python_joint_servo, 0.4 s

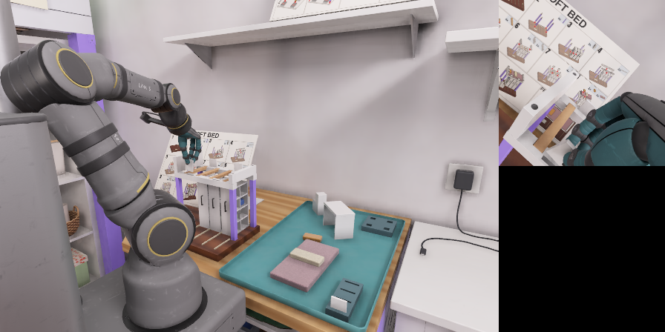R joints 23 -31 51 124 17 38 24, 365 228 233, 4 15 -99, 100 3 4, 1, tips 12 33 105, 20 47 105, 5 46 105. Torso joints 491. Base. Camera -244 -393 438, 80 54 -26, 56 -83 -2
arm.servo_j([0.398, -0.537, 0.895, 2.157, 0.302, 0.668, 0.419])
arm.gripper.move(0.001)
arm.move_thumb(0.012, 0.033, 0.105)
arm.move_index(0.020, 0.047, 0.105)
arm.move_middle(0.005, 0.046, 0.105)
torso.move(0.491)
base.move(0.000, 0.000, 0.000)

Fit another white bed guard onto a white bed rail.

arm.servo_j([0.397, -0.535, 0.896, 2.169, 0.304, 0.651, 0.417])
arm.gripper.move(0.000)
arm.move_thumb(0.012, 0.038, 0.103)
arm.move_index(0.019, 0.044, 0.104)
arm.move_middle(0.005, 0.043, 0.104)
